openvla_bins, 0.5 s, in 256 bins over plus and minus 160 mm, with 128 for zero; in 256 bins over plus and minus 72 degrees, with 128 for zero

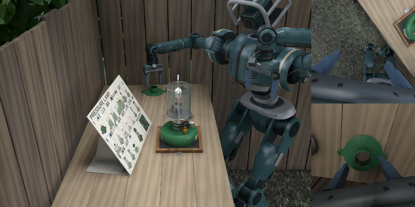R -13 -126 2063, 4 89 45, -94 19 -29, 72. L 394 -54 1289, 4 89 45, -55 -36 75, 110. Base. Camera 881, -4 -89 -45

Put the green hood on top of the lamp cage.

130 146 135 128 128 128 137 128 128 128 128 128 128 255 128 128 128
